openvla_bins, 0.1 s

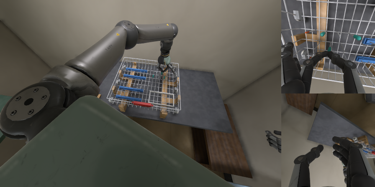R 617 193 429, -13 -13 98, -91 41 -7, 25, tips 0 -22 145, 23 20 147, 0 21 146, -23 20 147. L 185 -191 783, 10 54 83, -98 -9 18, 0, tips 0 6 143, 23 -92 137, 0 -7 147, -23 -92 138. Base. Camera 733, 0 -53 -85

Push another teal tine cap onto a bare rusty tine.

128 128 128 128 128 128 51 128 128 128 128 128 128 128 128 128 128 128 128 124 125 122 128 128 128 7 128 133 129 128 126 127 128 123 129 128 124 123 128 128 128
